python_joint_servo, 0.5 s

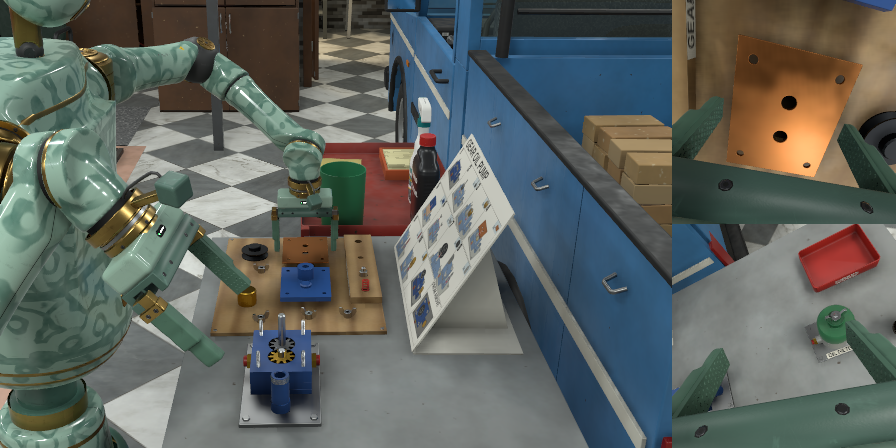R joints -5 60 52 141 120 -127 -99, 352 -430 345, 68 -2 -73, -15 -98 -12, 110. L joints 94 64 -123 94 -112 66 -76, 432 413 26, 1 1 -100, -100 0 -1, 108. Torso joints 383. Base. Camera 438 -1152 763, 3 91 -40, 100 -3 1
right.servo_j([-0.085, 1.055, 0.916, 2.458, 2.088, -2.210, -1.721])
right.gripper.move(0.110)
left.servo_j([1.634, 1.109, -2.142, 1.639, -1.959, 1.151, -1.322])
left.gripper.move(0.108)
torso.move(0.383)
base.move(0.000, 0.000, 0.000)

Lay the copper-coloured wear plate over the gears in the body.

left.servo_j([1.624, 1.106, -2.141, 1.636, -1.961, 1.139, -1.315])
left.gripper.move(0.068)
